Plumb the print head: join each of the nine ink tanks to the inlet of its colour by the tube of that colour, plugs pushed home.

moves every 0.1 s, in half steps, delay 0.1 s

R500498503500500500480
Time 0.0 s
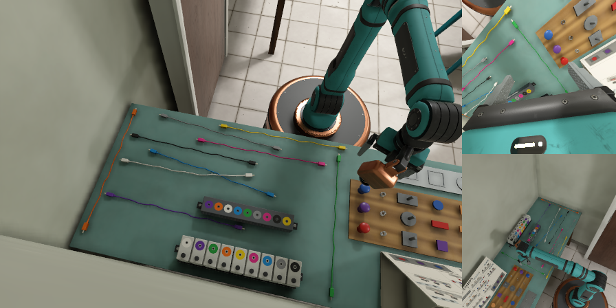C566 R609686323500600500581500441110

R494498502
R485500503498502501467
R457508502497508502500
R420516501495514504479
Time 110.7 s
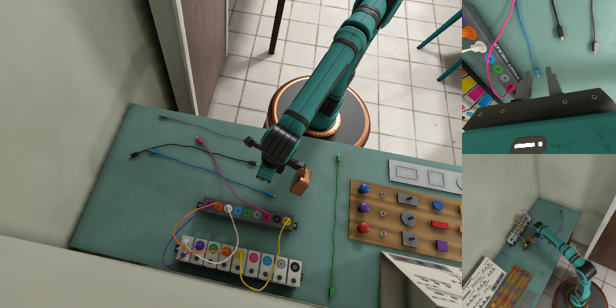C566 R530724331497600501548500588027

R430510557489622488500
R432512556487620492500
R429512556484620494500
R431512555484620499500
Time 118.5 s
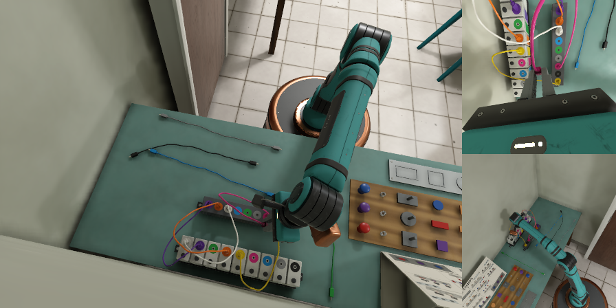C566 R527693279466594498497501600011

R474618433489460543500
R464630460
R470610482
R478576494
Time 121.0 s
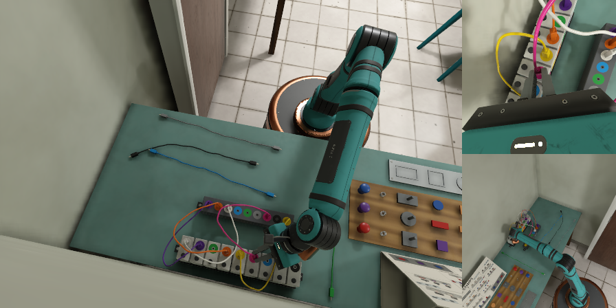C566 R521723265441579480468500595011

R498520501
hold
hold
R498504501
R498496501
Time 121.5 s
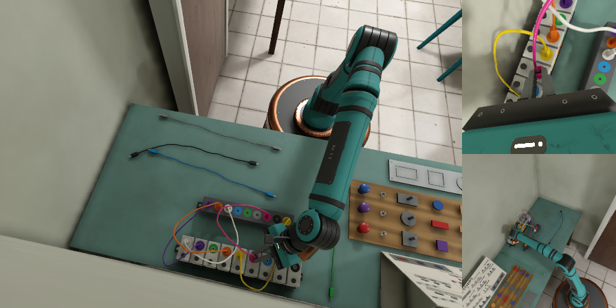C566 R521724265441578480468500595011

R498494501
hold
hold
R500494503498500501510
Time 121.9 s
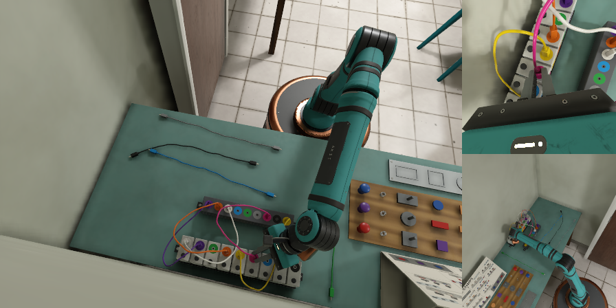C566 R521724265442579481468499595011

R500494503498500501509
hold
hold
R500496503
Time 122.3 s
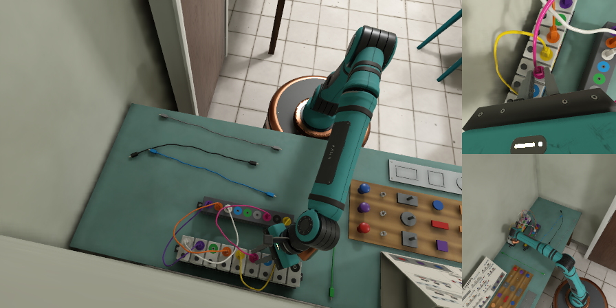C566 R521724265442579480468500595020

R501490502
R505478504
R512450506
R517420510
R524390512
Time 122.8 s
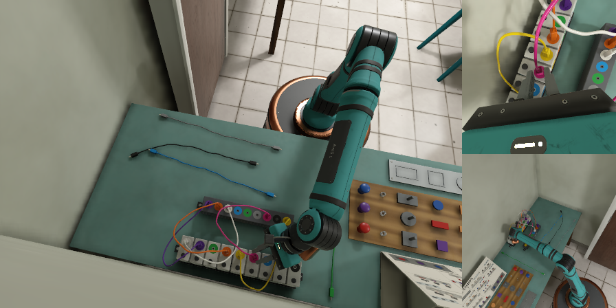C566 R522721265442579480468500595020

R528376515500500497500
R530382521503504493500
R529406533505508486500
R529458561509520471500
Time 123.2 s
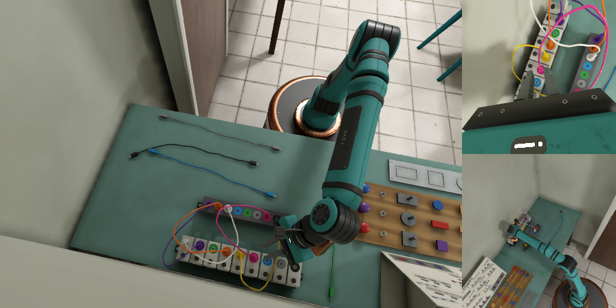C566 R526703267443580481468500595020

R527512589512530455507
R526560612511540440500
R523586624511544430500
R525600630508546425500
